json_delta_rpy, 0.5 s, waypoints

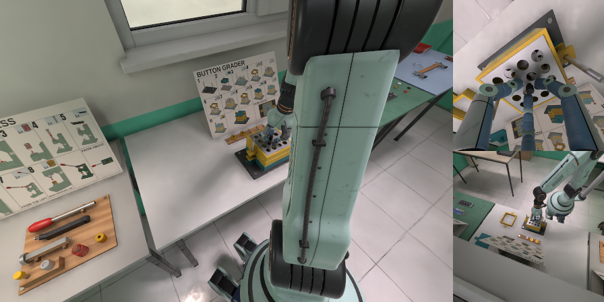R 207 -347 120, 13 -3 -99, 99 10 13, 24, tips 0 -19 147, 17 10 147, -18 10 146. Base. Camera 27 150 631, 41 -50 -77, -77 -63 0

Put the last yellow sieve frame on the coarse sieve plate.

{"arm": {"position": {"x": 15.6, "y": -24.4, "z": 44.8}, "rotation": {"roll": 0.4, "pitch": -1.1, "yaw": -17.5}, "grip": 0.26, "thumb": {"thumb_x": 0.0, "thumb_y": -7.0, "thumb_z": -0.4}, "index": {"index_x": 5.0, "index_y": 3.0, "index_z": 0.0}, "middle": {"middle_x": -5.0, "middle_y": 3.0, "middle_z": 0.0}}}
